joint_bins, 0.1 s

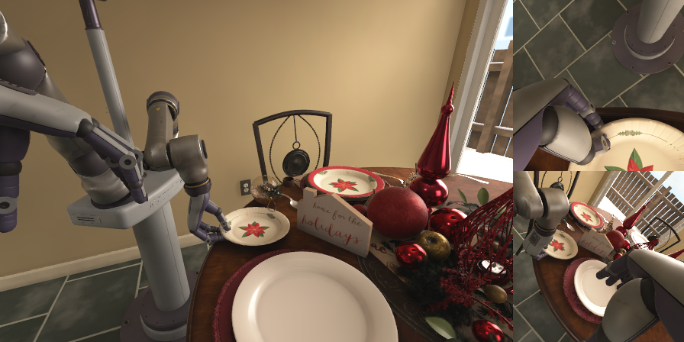R joints 40 27 37 22 100 -83, 397 -586 308, 0 -1 -100, 71 71 -1, 106, tips 16 -12 136, 28 115 137, 5 116 138, -18 116 134. L joints -59 82 49 -16 67 -84, 437 -259 29, 58 32 -75, 65 36 67, 0, tips 17 -43 137, 23 -58 138, 5 -58 137, -12 -56 134. Camera 661 -787 439, -20 90 -39, 98 20 -6

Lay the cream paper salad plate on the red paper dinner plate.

128 128 128 128 128 128 255 128 128 128 128 128 128 128 128 128 128 128 128 125 129 123 127 132 130 0 128 128 128 128 128 128 128 128 128 128 128 128
